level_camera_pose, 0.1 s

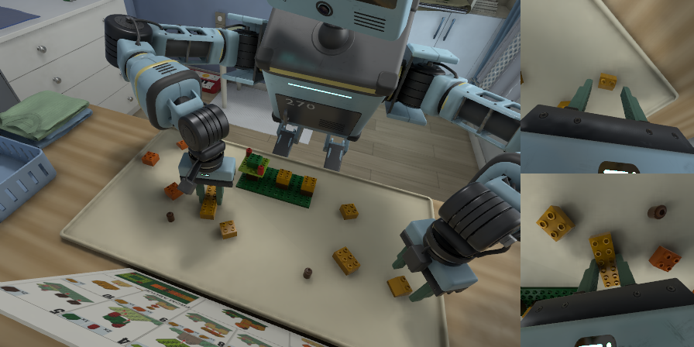R -85 527 416, 0 100 0, -100 -1 9, 31. L 311 503 220, -2 100 0, 18 1 -98, 52. Base. Camera 552, 4 72 69, 100 -6 0
R479632354500600500400499509031 L578626305498600500518501402052 B500500500

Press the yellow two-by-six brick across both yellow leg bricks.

R479630354500600500400500508000
